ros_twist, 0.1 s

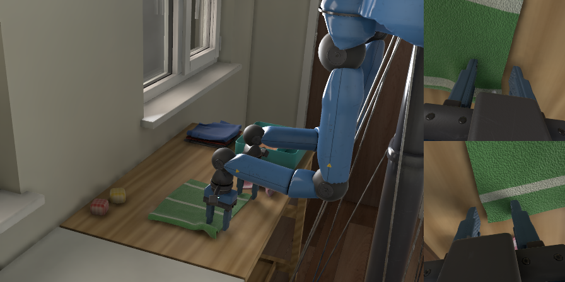R 383 -18 21, 4 0 -100, 100 -2 4, 46. L 390 214 22, 4 0 -100, -100 3 -4, 47. Base. Camera -154 1469 875, 39 -84 -39, -90 -43 4

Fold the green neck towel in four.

right_twist: {linear: {x: 0.001, y: 0.000, z: -0.020}, angular: {x: 0.00, y: 0.00, z: 0.00}}
right_gripper: {position: 0.046}
left_twist: {linear: {x: 0.001, y: 0.000, z: -0.019}, angular: {x: 0.00, y: 0.00, z: 0.00}}
left_gripper: {position: 0.047}
cmd_vel: {linear: {x: 0.000, y: 0.000}, angular: {z: 0.00}}
